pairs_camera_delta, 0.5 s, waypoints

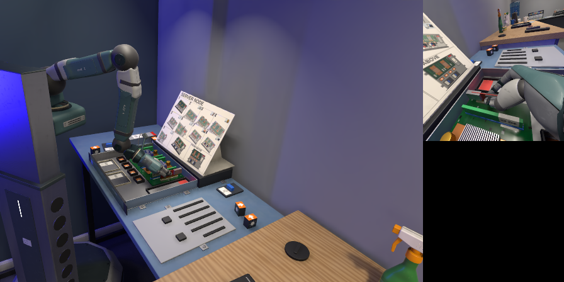R -191 141 1275, 55 44 70, 56 42 -71, 0, tips 16 35 125, 16 55 125, 6 45 63. Base. Camera 1548, 9 -91 -40

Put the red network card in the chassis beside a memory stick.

position x=-5 y=+14 z=+6 rotation rx=+0.0 ry=+0.0 rz=+0.2 grip=-1 thumb thumb_x=+1 thumb_y=+18 thumb_z=-7 index index_x=+3 index_y=-18 index_z=-8 middle middle_x=+0 middle_y=+0 middle_z=-1 | base forward=+0 left=+0 turn_left=+0.0
